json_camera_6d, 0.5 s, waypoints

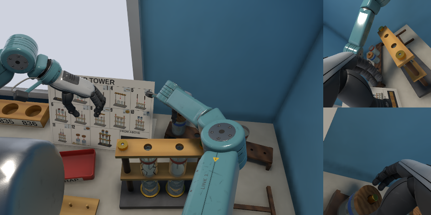R 76 21 992, -1 67 74, 60 -59 54, 66, tips 15 0 125, 24 82 125, 6 82 126. L -210 13 710, -1 68 73, -99 10 -11, 38, tips 15 -20 124, 24 -73 125, 6 -73 125. Base. Camera 894, 1 -68 -73
{"right": {"position": [0.076, 0.021, 0.992], "rotation": [-0.803, -0.450, 0.391, 0.596, -0.593, 0.542], "gripper": 0.066, "thumb": [0.015, 0.000, 0.125], "index": [0.024, 0.082, 0.125], "middle": [0.006, 0.082, 0.126]}, "left": {"position": [-0.210, 0.013, 0.710], "rotation": [0.149, 0.725, -0.672, -0.989, 0.103, -0.108], "gripper": 0.038, "thumb": [0.015, -0.020, 0.124], "index": [0.024, -0.073, 0.125], "middle": [0.006, -0.073, 0.125]}, "base": [0.000, 0.000, 0.000]}

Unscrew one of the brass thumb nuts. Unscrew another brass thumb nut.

{"right": {"position": [0.090, 0.013, 0.876], "rotation": [-0.817, -0.434, 0.380, 0.577, -0.600, 0.554], "gripper": 0.061, "thumb": [0.015, 0.009, 0.125], "index": [0.024, 0.082, 0.125], "middle": [0.006, 0.082, 0.126]}, "left": {"position": [-0.148, 0.055, 0.698], "rotation": [-0.214, 0.715, -0.666, -0.977, -0.162, 0.140], "gripper": 0.039, "thumb": [0.015, -0.020, 0.124], "index": [0.024, -0.074, 0.125], "middle": [0.006, -0.074, 0.125]}, "base": [0.000, 0.000, 0.000]}
